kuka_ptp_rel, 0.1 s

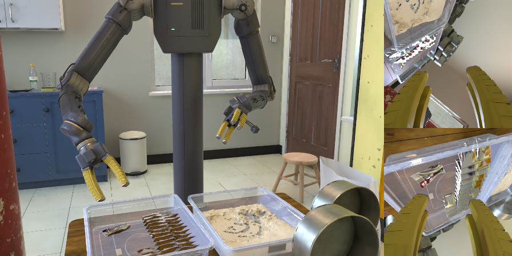R joints 21 35 -37 74 85 -53 17, 601 -275 135, 37 49 -79, -12 87 49, 67. L joints -20 22 -27 119 153 23 158, 428 120 277, 88 -37 -28, 45 53 72, 63. Camera 1612 -110 530, -98 8 -19, 8 100 -1

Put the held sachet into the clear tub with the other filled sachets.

R: PTP_REL {A1 -0.48, A2 1.17, A3 0.30, A4 2.59, A5 -0.83, A6 0.10, A7 1.79}
R: GRIP(66.2)
L: GRIP(62.4)
